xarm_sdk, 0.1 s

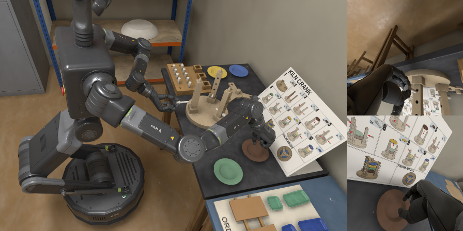R 646 -437 865, 0 0 -100, 77 -64 0, 10, tips 15 29 124, 15 64 126, 6 43 74, -10 40 66, -21 39 60. L 387 -105 886, 97 -25 0, 13 49 86, 7, tips 15 -36 124, 24 -60 126, 6 -58 125, -10 -43 57, -22 -42 51. Base. Camera -35 -819 1669, 35 59 -73, 91 -40 11
right.set_servo_cartesian([645.5, -436.8, 864.6, 179.8, 0.0, 50.0])
right.set_gripper_position(85)
right.move_thumb(15.4, 29.1, 124.1)
right.move_index(15.3, 64.4, 125.6)
right.move_middle(6.1, 43.0, 73.7)
right.move_ring(-9.7, 39.9, 66.3)
right.move_little(-21.4, 39.1, 59.6)
left.set_servo_cartesian([386.8, -105.3, 886.2, 90.1, 30.5, 75.8])
left.set_gripper_position(66)
left.move_thumb(15.3, -36.3, 124.2)
left.move_index(24.0, -59.8, 125.6)
left.move_middle(5.7, -57.7, 125.2)
left.move_ring(-9.9, -42.5, 56.7)
left.move_little(-21.8, -41.6, 51.5)
base.move(0.0, 0.0, 0.0)

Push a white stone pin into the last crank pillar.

right.set_servo_cartesian([645.6, -436.7, 864.6, 179.8, 0.0, 50.1])
right.set_gripper_position(83)
right.move_thumb(15.3, 29.1, 124.1)
right.move_index(15.1, 63.7, 125.6)
right.move_middle(5.9, 43.1, 73.9)
right.move_ring(-9.7, 39.9, 66.4)
right.move_little(-20.8, 39.2, 59.1)
left.set_servo_cartesian([393.2, -108.9, 877.0, 90.2, 29.9, 75.3])
left.set_gripper_position(0)
left.move_thumb(16.3, -44.9, 122.2)
left.move_index(22.8, -53.9, 124.4)
left.move_middle(5.6, -54.8, 124.1)
left.move_ring(-10.0, -42.7, 56.5)
left.move_little(-21.5, -41.6, 51.4)
base.move(-0.1, 0.2, 0.0)
